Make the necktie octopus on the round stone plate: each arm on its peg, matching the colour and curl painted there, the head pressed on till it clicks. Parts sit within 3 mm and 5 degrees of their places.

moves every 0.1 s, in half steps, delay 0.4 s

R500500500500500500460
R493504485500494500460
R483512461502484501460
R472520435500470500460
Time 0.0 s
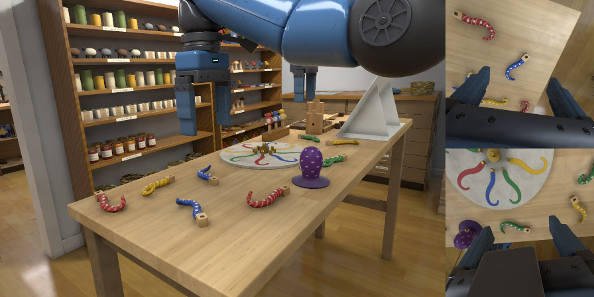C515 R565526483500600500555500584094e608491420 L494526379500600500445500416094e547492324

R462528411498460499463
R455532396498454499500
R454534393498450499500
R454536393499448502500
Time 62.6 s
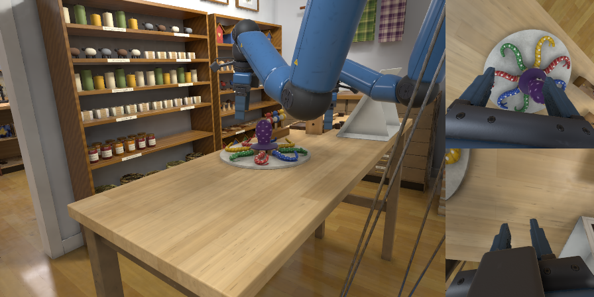C515 R597557519500600500533500595035e632519451 L514533475493598520521482596079e544515398

hold
L501500498
hold
hold
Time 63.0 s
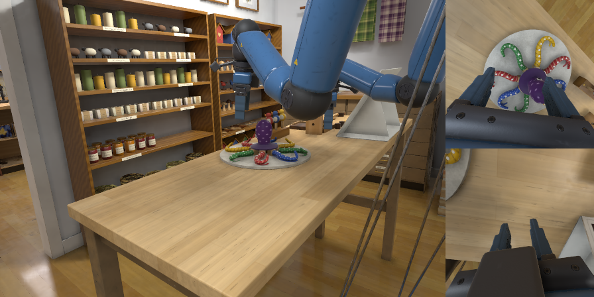C515 R597556519500600500533500595035e632519451 L514533475493598520521482596079e544515398

hold
hold
hold
hold
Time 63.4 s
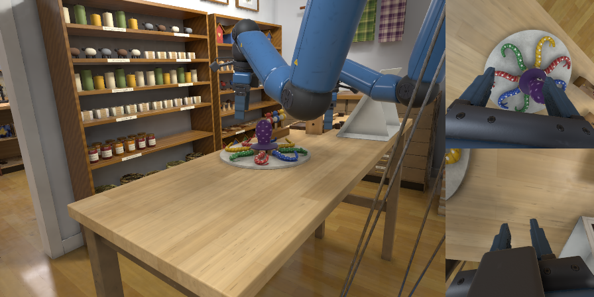C515 R597556519500600500533500595035e632519451 L514533474493598520521482596079e544515398

hold
hold
hold
hold
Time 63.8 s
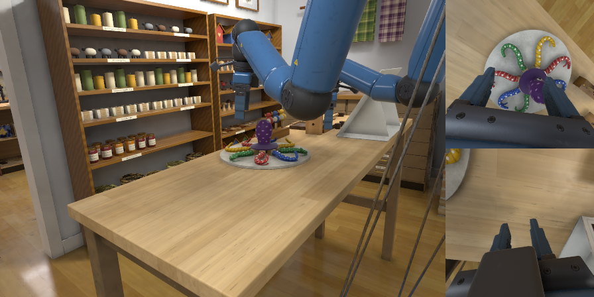C515 R597557519500600500533500595035e632519451 L514533474493598520521482596079e544515398

done
